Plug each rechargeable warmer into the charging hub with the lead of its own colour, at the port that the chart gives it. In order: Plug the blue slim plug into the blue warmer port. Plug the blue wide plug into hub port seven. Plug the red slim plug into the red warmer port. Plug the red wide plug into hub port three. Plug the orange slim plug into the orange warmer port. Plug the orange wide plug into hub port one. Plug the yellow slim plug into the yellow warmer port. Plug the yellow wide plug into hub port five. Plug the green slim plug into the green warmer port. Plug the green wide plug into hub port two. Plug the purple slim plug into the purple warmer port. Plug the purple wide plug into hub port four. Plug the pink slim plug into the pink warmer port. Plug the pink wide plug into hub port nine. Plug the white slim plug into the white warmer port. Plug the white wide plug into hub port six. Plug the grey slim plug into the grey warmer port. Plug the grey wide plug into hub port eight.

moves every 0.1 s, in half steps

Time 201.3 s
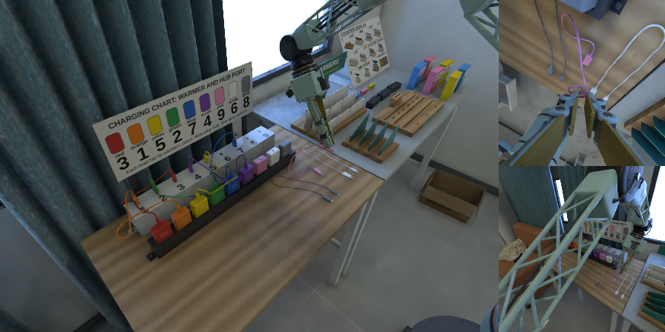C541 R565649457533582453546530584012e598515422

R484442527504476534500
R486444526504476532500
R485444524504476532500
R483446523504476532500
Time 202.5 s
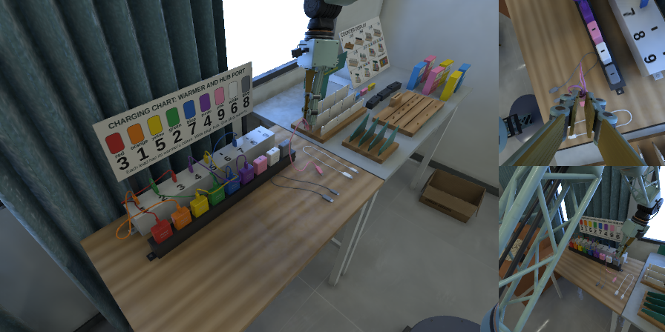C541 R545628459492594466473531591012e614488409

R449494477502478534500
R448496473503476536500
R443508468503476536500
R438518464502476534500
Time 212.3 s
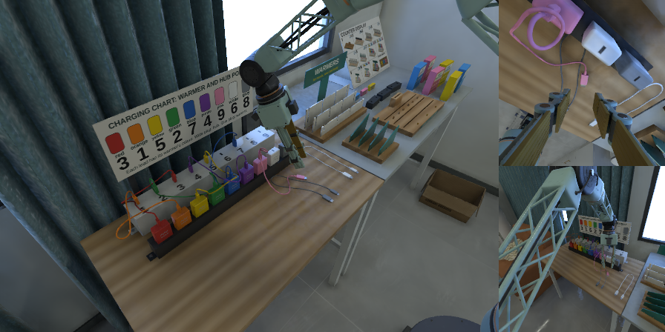C541 R539658443542590488527500596041e578509397

R504552501501500504500
R506570501501500506500
R506568501
R504554499501500504500
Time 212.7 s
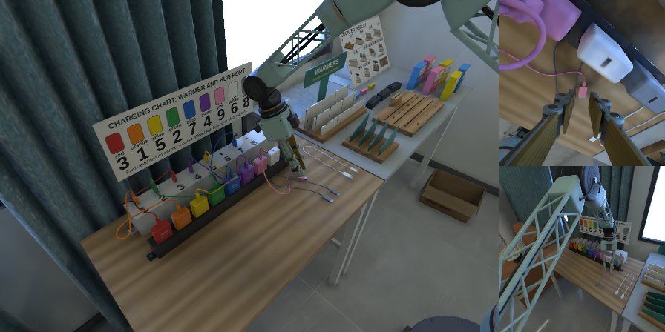C541 R540671443540591488527501596028e576515400

R502532500
R502516500
R500504500
hold
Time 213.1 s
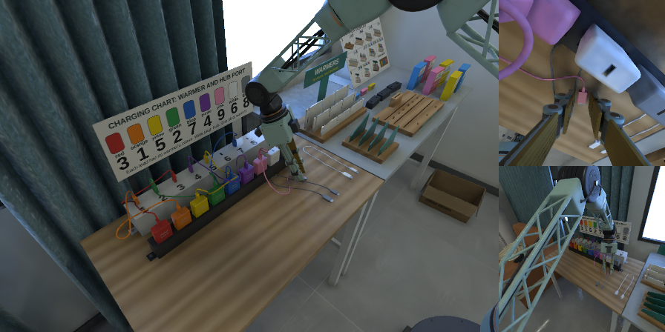C541 R540675443539591488527501596028e575517400

hold
R500498500500500502486
hold
hold
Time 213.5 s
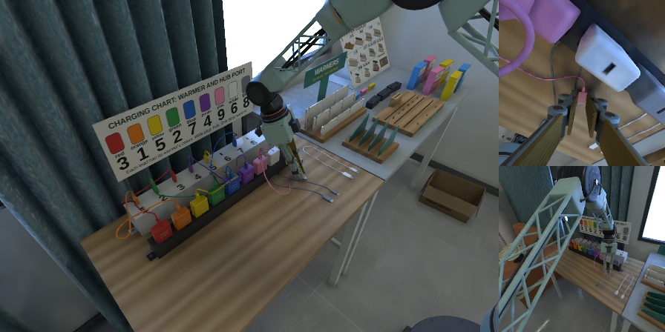C541 R540674443538592489527501596017e576516400

hold
hold
R506492501
R516484498500500498500
R534480496499502494500
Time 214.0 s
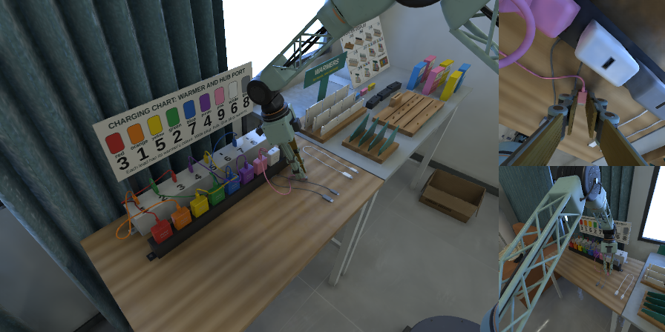C541 R541673443539592489527501596016e577514400

R548486493497502488500
R562494491495504481500
R564500491492504475500
R554510493491504473500
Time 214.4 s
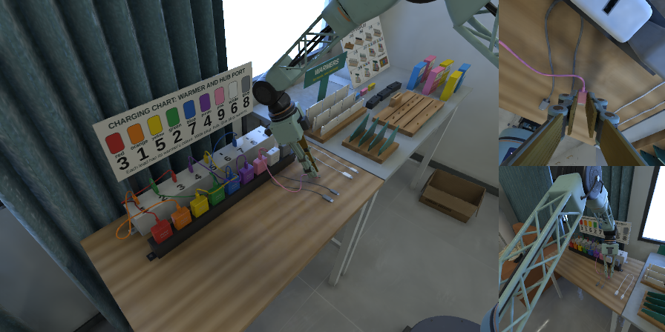C541 R553671441547587485529500596016e578514402

R540516495492504475500
R522518497495502481500
R510518500497500488500
R501514498
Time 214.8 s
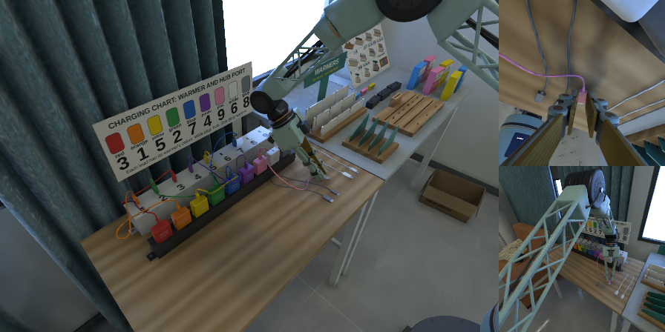C541 R558674441557580481531500595016e575523405

R501514498
R500516498500500498500
R500518500500500498492
R500516500500500500491
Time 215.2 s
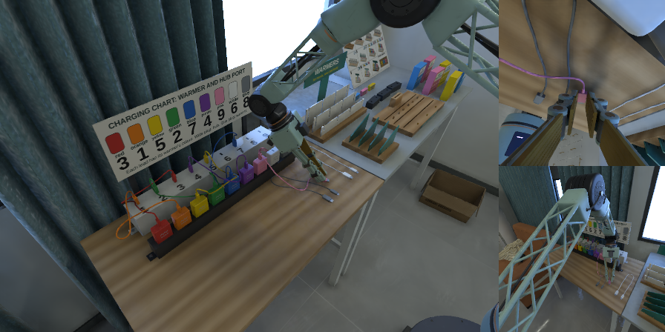C541 R558676441559579481531500595017e573525405

R502512500500500502492
hold
hold
hold
